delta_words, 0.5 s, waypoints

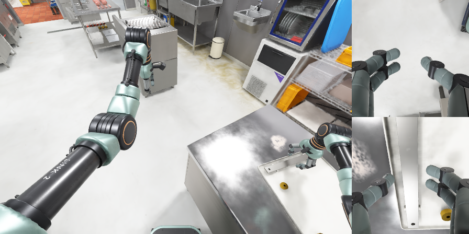R 605 702 321, 0 100 0, 29 0 -96, 46, tips 0 -32 146, 12 31 146, -12 31 146. L -124 430 558, 0 99 17, 2 17 -99, 30, tips 0 24 145, 12 -23 147, -12 -23 147. Base. Head 0 49. Camera 753, 0 76 65, 100 0 0

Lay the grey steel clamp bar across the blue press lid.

R down 24 tipaway 0 close 10t500503500i500494500m500494500 L right 0 open 1t500500500i500500500m500500500 B500500500
